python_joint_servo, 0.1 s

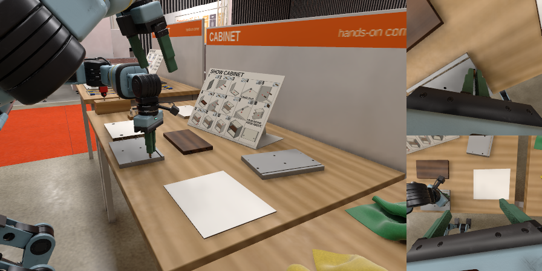R joints 152 61 -78 111 104 -104 41, 472 -299 1095, 33 7 -94, 21 -98 0, 110. L joints 123 -5 -93 72 90 -87 32, 507 -99 808, 1 0 -100, -71 -70 0, 6. Torso joints 303. Base. Camera 273 -886 1139, 45 83 -33, 88 -48 1
right.servo_j([2.656, 1.056, -1.360, 1.930, 1.817, -1.809, 0.720])
right.gripper.move(0.110)
left.servo_j([2.143, -0.086, -1.616, 1.265, 1.564, -1.524, 0.561])
left.gripper.move(0.006)
torso.move(0.303)
base.move(0.000, 0.000, 0.000)

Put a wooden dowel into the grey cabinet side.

left.servo_j([2.136, -0.089, -1.619, 1.257, 1.559, -1.519, 0.557])
left.gripper.move(0.000)
